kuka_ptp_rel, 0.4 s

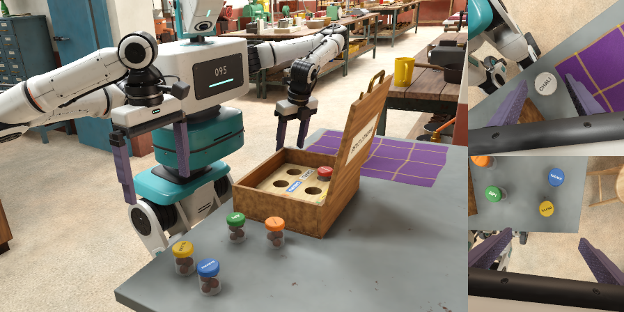R joints 149 86 -123 126 -71 109 -138, 300 -376 197, 0 0 -100, 0 -100 0, 128. L joints 104 52 -107 138 104 -86 62, 238 205 66, -23 9 -97, 36 93 0, 72. Torso joints 301. Base. Camera 883 -813 538, -61 70 -38, 77 63 -6

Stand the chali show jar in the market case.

L: PTP_REL {A1 -1.25, A2 -0.03, A3 -0.89, A4 -0.13, A5 -1.79, A6 0.72, A7 -0.04}
L: GRIP(38.9)
